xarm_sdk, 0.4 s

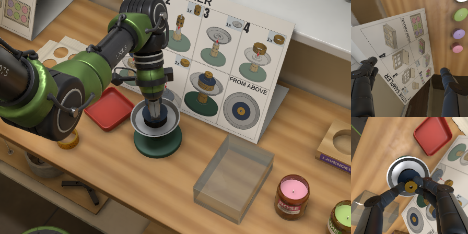R 475 -52 128, 6 9 -99, 54 84 11, 15, tips 0 -16 144, 12 16 146, -12 16 145. L 383 547 280, 34 29 -89, -94 11 -33, 126, tips 0 75 145, 12 -74 147, -12 -74 147. Base. Camera 39 -726 1154, 35 48 -80, 77 -64 -4
right.set_servo_cartesian([474.9, -51.8, 128.5, 173.8, -0.2, 147.4])
right.set_gripper_position(100)
right.move_thumb(0.0, -15.9, 144.1)
right.move_index(11.5, 16.1, 145.8)
right.move_middle(-11.5, 15.9, 145.3)
left.set_servo_cartesian([383.3, 546.9, 279.9, -159.8, 17.9, -90.1])
left.set_gripper_position(850)
left.move_thumb(0.0, 75.2, 145.4)
left.move_index(11.5, -74.1, 146.5)
left.move_middle(-11.5, -74.0, 146.5)
base.move(0.0, 0.0, 0.0)

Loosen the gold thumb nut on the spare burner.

right.set_servo_cartesian([476.5, -51.4, 129.0, 174.2, -0.2, 211.5])
right.set_gripper_position(0)
right.move_thumb(0.0, 1.0, 137.1)
right.move_index(11.5, 1.1, 139.8)
right.move_middle(-11.5, 2.9, 140.3)
left.set_servo_cartesian([383.1, 546.9, 280.0, -159.7, 17.9, -90.1])
left.move_middle(-11.5, -74.1, 146.5)
base.move(0.1, 0.1, 0.0)
